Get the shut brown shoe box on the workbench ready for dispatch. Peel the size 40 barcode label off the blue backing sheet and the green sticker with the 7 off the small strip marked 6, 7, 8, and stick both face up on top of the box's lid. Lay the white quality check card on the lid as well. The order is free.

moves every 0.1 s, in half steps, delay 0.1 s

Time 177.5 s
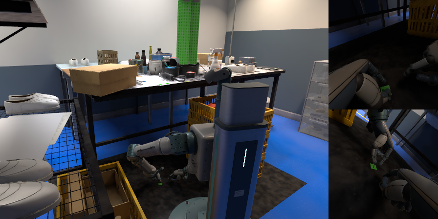C517 R529758588490599507417488555000t533578595i529610615m506529574r492526569l481529564e624683532 L498755591545589505522494403000t516466619i516439622m506464584r492469577l482468569e463647511

Li499490501
hold
hold
Le501494508
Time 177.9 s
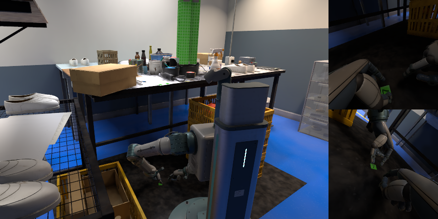C517 R529758588490599507417488555000t533578595i529610615m506529574r492526569l481529564e624683532 L498755591545589505522494403014t515475622i515429623m506463587r492469578l482467570e463647511

Le501488513
Le501488516
Le503486520
Le505482523
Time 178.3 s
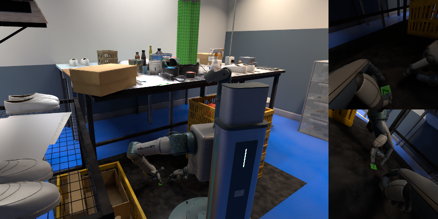C517 R529758588490599507417488555000t533578595i529610615m506529574r492526569l481529564e624683532 L498755591545589505521495402015t515476622i515429623m506463587r492469578l482467570e463645513

L500500500498498499500e508478530
Le512474535
L500500500500500500500e519472545
Le526470550
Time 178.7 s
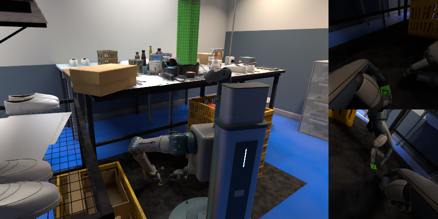C517 R529758588490599507417488555000t533578595i529610615m506529574r492526569l481529564e624683532 L498755591545589505522494403015t515476622i515429623m506463587r492469578l482467570e466639522

Le526474546
hold
hold
hold
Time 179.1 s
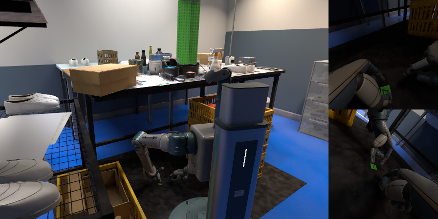C517 R528758588490599507417488555000t533578595i529610615m506529574r492526569l481529564e624683532 L498755591545589505522494403015t515476622i515429623m506463587r492469578l482467570e469636527

L497504500504500501500t500495500i500504500
L497508500509500501500i500508499
L499510502t500495500
L502510501t500496500i500501500
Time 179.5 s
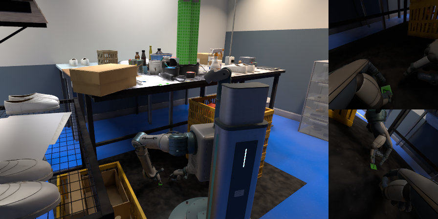C517 R529758588490599507417488555000t533578595i529610615m506529574r492526569l481529564e624683532 L498756591545589508522498402007t515471622i515436622m506463587r492469578l482467570e470638527

L500510500t500496500
L498510499
L500508500i500500501
L501506498i500501500
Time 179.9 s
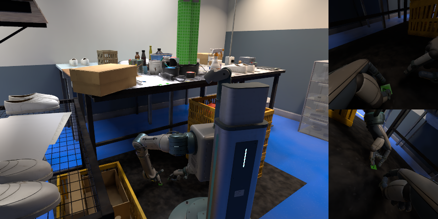C517 R529758588490599507417488555000t533578595i529610615m506529574r492526569l481529564e624683532 L498758591545589508522498402004t515468622i515434623m506463587r492469578l482467570e471639527

L500504500t500499500i500502500
L500504500i500503500
hold
Lt500497499
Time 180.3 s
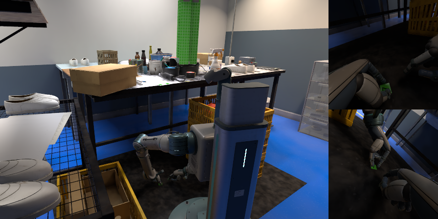C517 R529758588490599507417488555000t533578595i529610615m506529574r492526569l481529564e624683532 L498759591545589508522498402002t515467622i516436622m506463587r492469578l482467570e471640527

Lt501489497i502510498m500501497r500500497l501501498
Lt500497499i501504499m500501500r500500499l501500500
Lt500503501i500499500m500500501r500499500l500500501
Li499495501r500500501
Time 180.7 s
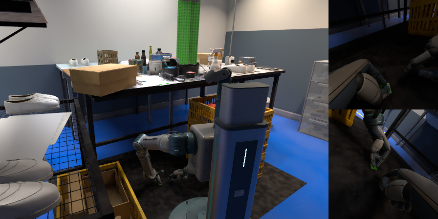C517 R529758588490599507417488555000t533578595i529610615m506529574r492526569l481529564e624683532 L498759591545589508522498402000t516461620i517442621m506464586r492469577l482468569e471640527

hold
hold
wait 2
L497500500
L494502498
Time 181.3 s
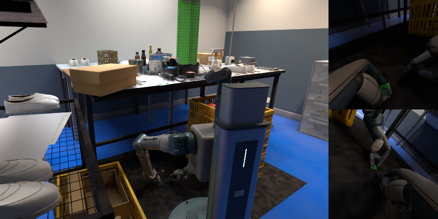C517 R529758588490599507417488555000t533578595i529610615m506529574r492526569l481529564e624683532 L498759591545589508522498402001t515467622i516437622m506464587r492469578l481468571e471640527

L496504499
L500504500
L501504498
L501506498t499499500
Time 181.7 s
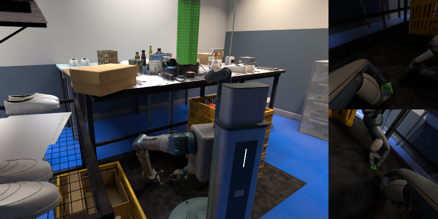C517 R529758588490599507417488555000t533578595i529610615m506529574r492526569l481529564e624683532 L497759591545589509522498402002t516467622i516437622m506464587r492469578l481468571e471640527

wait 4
Lt498499500
hold
hold
L500502500
L500496500
L501496498496502499500t498499500
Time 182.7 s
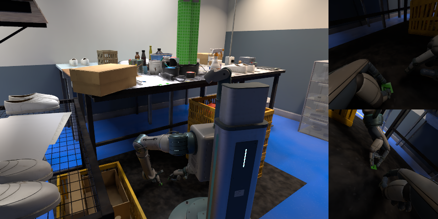C517 R529758588490599507417488555000t533578595i529610615m506529574r492526569l481529564e624683532 L497759591545589508522498402002t515467622i516437622m506464587r492469578l481468571e471640527

L501496498491504499500
Lt501500500
L497500500
L498504499
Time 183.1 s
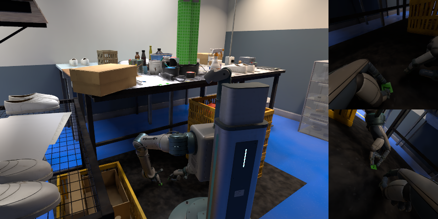C517 R529758588490599507417488555000t533578595i529610615m506529574r492526569l481529564e624683532 L497759591545589504520494402001t515466622i516438622m506464587r492469578l481468571e471639528

hold
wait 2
L500502500
hold
hold
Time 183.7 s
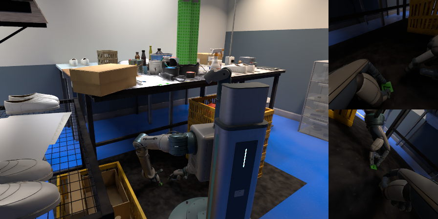C517 R529758588490599507417488555000t533578595i529610615m506529574r492526569l481529564e624683532 L497759591545589504520494402001t515466622i516438622m506464587r492469578l481468571e471640528

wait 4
L500502500
hold
hold
Lt500501500
hold
hold
L500502503496502499500
L500502503494504498500
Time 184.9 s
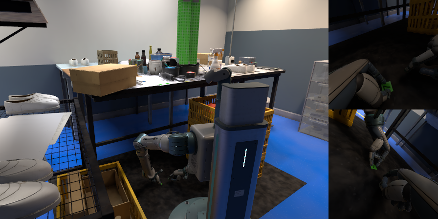C517 R529758588490599507417488555000t533578595i529610615m506529574r492526569l481529564e624683532 L497759591546589503519493402001t515467622i516438622m506464587r492469578l481468571e472640528

hold
hold
hold
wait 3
L501502498502498501500i500499500
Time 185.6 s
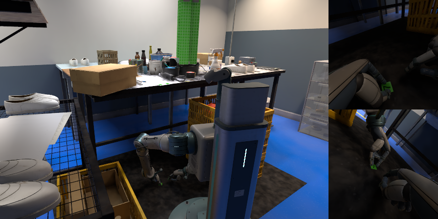C517 R529758588490599507417488555000t533578595i529610615m506529574r492526569l481529564e624683532 L497759591546589501518492402001t515467622i516438622m506464587r492469578l481468571e472639529

hold
Li500498500
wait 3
Li499498500
L500502500503500500500
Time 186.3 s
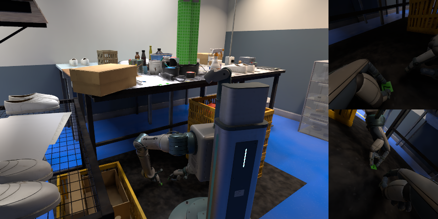C517 R529758588490599507417488555000t533578595i529610615m506529574r492526569l481529564e624683532 L497759591546589502519493402001t515467622i516438622m506464587r492469578l481468571e472640528

hold
hold
L500502500
hold
hold
Lt500495500i501504499
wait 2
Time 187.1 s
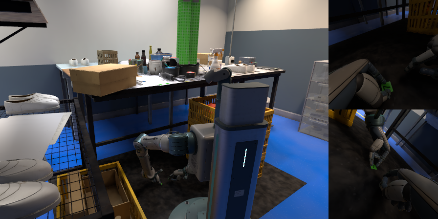C517 R529758588490599507417488555000t533578595i529610615m506529574r492526569l481529564e624683532 L497759591546589503519494402000t515466622i516439622m506464587r492469578l481468571e471640528

Lt499494500i499496501
Lt500494499i499494501
Lt500493499i499491501
Lt499492499
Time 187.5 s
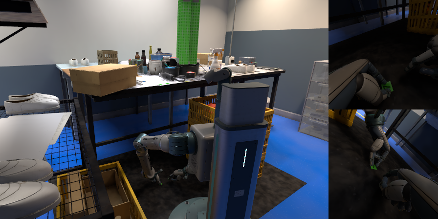C517 R529758588490599507417488555000t533578595i529610615m506529574r492526569l481529564e624683532 L497759590546589503519493402000t515465623i516437622m506464587r492469578l481468571e471640528

Li499495501
Lt499491499i499496501
Lt500491497i500502500m500501499r500500499l501500499
Lt500487495i501508499m500502496r500501496l502501496
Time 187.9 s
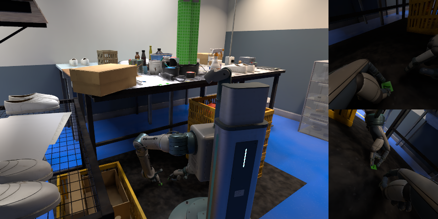C517 R529758588490599507417488555000t533578595i529610615m506529574r492526569l481529564e624683532 L497759590546589503519493402003t515464624i515430623m506463587r492469578l481468571e471639528

Lt500486495i501509499
Lm500502496r500501496l502501496
Lt500491497m500502496r500501496l501501496
Lm500502496r500501496l501501496
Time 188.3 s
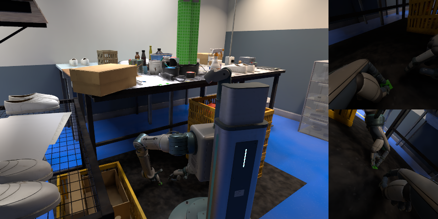C517 R529758588490599507417488555000t533578595i529610615m506529574r492526569l481529564e624683532 L497759591546589503519493402000t516459622i516437622m506464585r492470574l483469566e471640528

Lm500502496r500501496
Lm500502496r500501496l501500498
Lm500502496r500501496
Lm501502496l500499499
Lm501501496r500500497l500499499
hold
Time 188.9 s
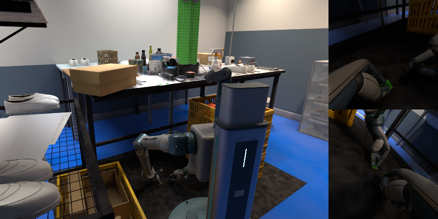C517 R529758588490599507417488555000t533578595i529610615m506529574r492526569l481529564e624683532 L497759591546589503519494402000t516459622i516437622m506465581r492471568l483469560e471640528

Lm500501496r500500498
hold
Lm500501496r500500498
Lm500501496
L502500501
Lm500501496
hold
Lt499496499i500501500l501500501
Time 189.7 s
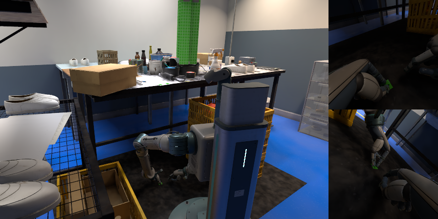C517 R529758588490599507417488555000t533578595i529610615m506529574r492526569l481529564e624683532 L497759591546589503519494402000t516457622i516437622m506466577r492471567l483469560e471640528

Li500500499m501501500r499499500l501500502
L499498502i500501500m500501501r499499501l500500503
Lm500501502
L500498500i500501500r500500501l500500503
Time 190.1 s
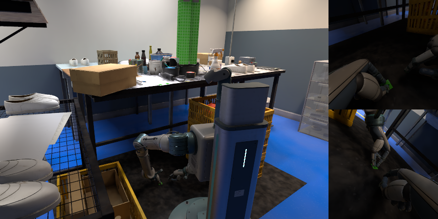C517 R529758588490599507417488555000t533578595i529610615m506529574r492526569l481529564e624683532 L497759591546589503519494402000t516456622i516436622m506466577r492470569l483469561e471639528

hold
L500498500
L500498500
L500498500
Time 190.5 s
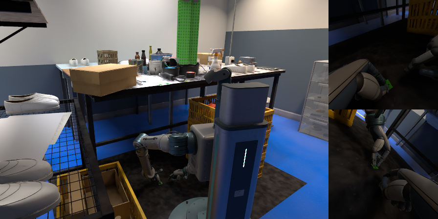C517 R529758588490599507417488555000t533578595i529610615m506529574r492526569l481529564e624683532 L497759591546589503519494402000t516456622i516436622m506466577r492470570l483469563e471639528

L500498500
hold
hold
hold
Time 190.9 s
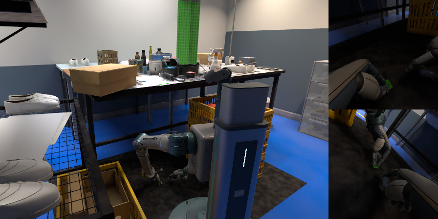C517 R529758588490599507417488555000t533578595i529610615m506529574r492526569l481529564e624683532 L497758591546589503519494402000t516456622i516436622m506466577r492470570l483469563e471639528

L500498500
L500496500
L500494500
L501494498
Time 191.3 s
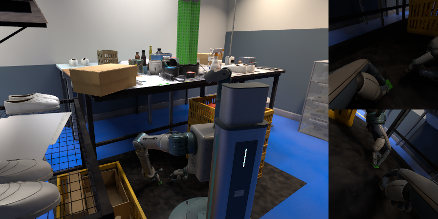C517 R529758588490599507417488555000t533578595i529610615m506529574r492526569l481529564e624683532 L497758591546589503519494402000t516456622i516436622m506466577r492470570l483469563e471638528

L500492500
L500490500
L500490500
L500492500
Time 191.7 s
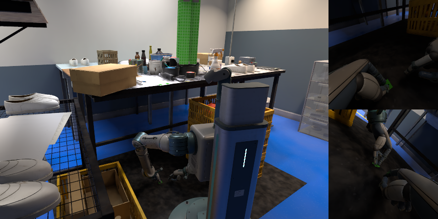C517 R529758588490599507417488555000t533578595i529610615m506529574r492526569l481529564e624683532 L497756591546589503519494402000t516456622i516436622m506466577r492470570l483469563e470636527

L500492500
L500492500
L500492500
L500494500
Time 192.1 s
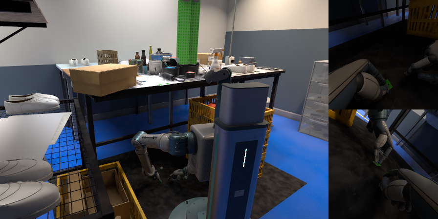C517 R529758588490599507417488555000t533578595i529610615m506529574r492526569l481529564e624683532 L497754591546589503519494402000t516456622i516436622m506466577r492470570l483469563e469635527

L500496500
hold
hold
Lt499496499i500503500
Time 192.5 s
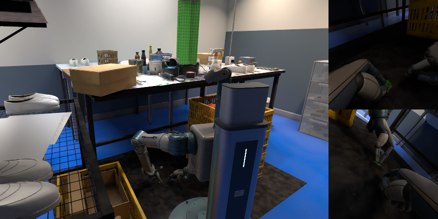C517 R529758588490599507417488555000t533578595i529610615m506529574r492526569l481529564e624683532 L497753591546589503519494402000t516456622i516437622m506466577r492470570l483469563e468634527

R498500499500502500500 Lt499500500i501505499m500498510r499498508l500498508
R494498501497504505500
R493496503495506507500 Li500504499m500498509
Lt498500500i500501500
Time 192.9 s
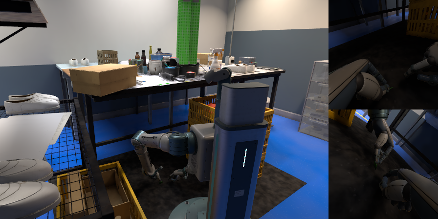C517 R528758589488599505419487557000t533578595i529610615m506529574r492526569l481529564e624683532 L497753591546589503519494402000t517456622i516442621m506465582r491469578l482468569e468634527

Ll500500501
R500500500 Li500501500
Rt500497504i499500501 Li501503499
Rt498479518i495498501m500501502 Li501504499
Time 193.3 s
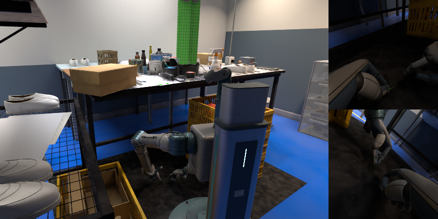C517 R528758589487599505420487558000t533578595i529610615m506529574r492526569l481529564e624684532 L497753591546589503519494402000t517457622i516442621m506465584r491468579l482468570e468634527

Rt493456527i491495502m500503507r500501502l501501502
Rt486426524i490494502m501505509r499503506 Li499500500
Rt487433513i492495502m501503507l501503505 Li500501500
Rt488451501i495497501m500504506
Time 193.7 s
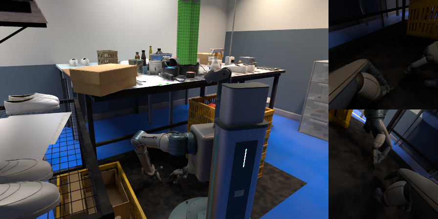C517 R528758589487599505420487558015t527539621i521606617m506532580r492527571l481529566e624684532 L497753591546589503519494402000t517457623i517444621m506465584r491468579l482468570e468634527

Rm500503504r500501502 Li501503499
Rr500501501 Li500501500
Rt499500499i500498501r500502502l501501502 Lt498495498i500504499m500500501r500501497l501500499
R497498500498504503500t499506501i500495502l501501501 Lm501501498r500501496l501501497
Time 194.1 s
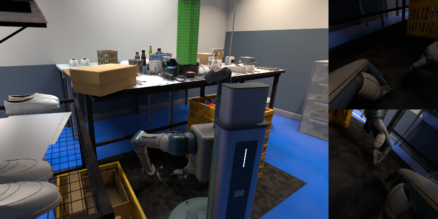C517 R528758589487599505420487558063t516491622i516603618m506536586r491530576l481531569e624683532 L497753591546589503519494402000t517457623i517444621m506465584r491468579l482468570e468634527

R492494504493508510500t500502500i500499500l501501501 Lm501501496l501501496
R487492505490512517500t500505500i500497501 Lt499495498i501504499r500501496l501501497
R481488506487516522500t500505499i500495501 Lt498494498m500501496r500501496l501500497
R478486507485518524500t500511500i500492502 Lr500501496
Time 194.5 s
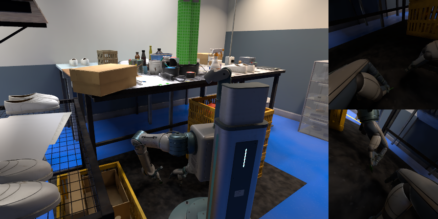C517 R525756589478598500425483564057t515496622i516600620m506536586r491531578l482532570e623684532 L497753591546589503519494402000t517457622i517445621m506465582r491469575l482469566e468634527

R479486509484518526500t499512500i499492502 Lr500501496l501500498
R478488507484518526500t499511500 Ll501500499
R478488507484520526500t500509500i500494501 Lr500500497
R479488505484520526500t500507500i500490501
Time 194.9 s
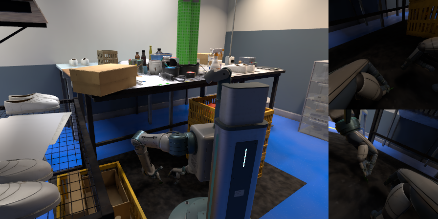C517 R520753591462592494437479575042t515507622i515592622m506536586r491531578l482532570e621684531 L497753591546589503519494402000t517457622i517445621m506465581r491470572l483469564e468634527

R478488507484520526500t500506500i500490501 Lt498495498
R477490505485518524500i500486501
R475494504487516522500t500504500i500485500 Li500503499
R470504501492510514500t500504500i500489500
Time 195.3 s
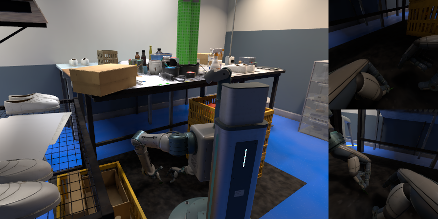C517 R514750592442581490455479587026t515516622i515578623m506536586r491531578l482532570e617684530 L497753591546589503519494402000t517457622i517445621m506465581r492470571l483469563e468634527

R466512496497504505500t500505500i500491500 Lt499495498
R470516494t500506500i500495500
R476512495t500507500i500496500
R487508498t500510500
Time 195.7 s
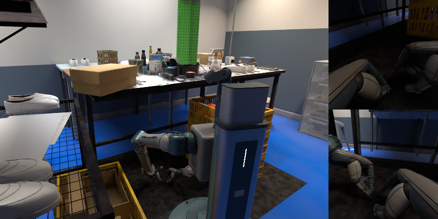C517 R508752591438578489458479589016t515520622i515567623m506536586r491531578l482532570e612683531 L497753591546589503519494402000t517457622i517445621m506465581r492470571l483469563e468634527

R496504499t501506498i501491498m500500499r500500499
Rt500501500i500499500m500500501 Lt499496498
Rt501506498i501494499m499500500
Rt501517495i502486496m500499497r500499496l501500497 Li501502499m501501497
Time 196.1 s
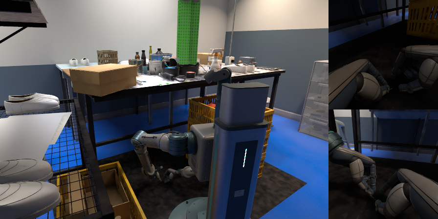C517 R506753591439578489458479589006t515528621i516562622m506536586r491531578l482532570e609682532 L497753591546589503519494402000t517457622i517445621m506465581r492470571l483469563e468634527

Rt500500501i500503500m500500499r500500499l501500499
Rt499497501m500500501r500500501l500500501
Rt499492503
Li500503499
